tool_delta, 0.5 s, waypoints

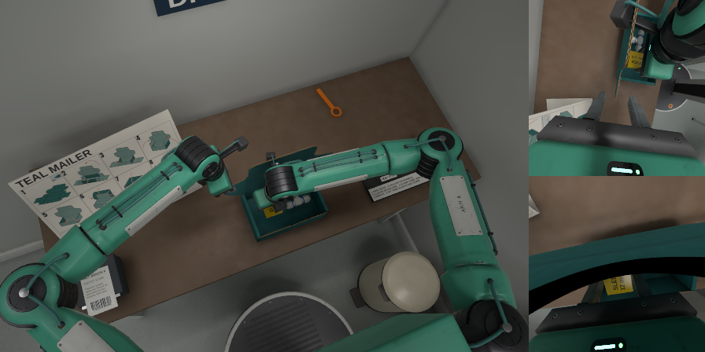R 98 1056 306, -3 100 5, 93 1 37, 49. L -26 928 327, 28 95 11, 36 0 -93, 43. Base. Camera 1163, 7 94 34, 100 -8 0

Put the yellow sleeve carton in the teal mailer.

R503499581500499500514 L500500500 B500500500
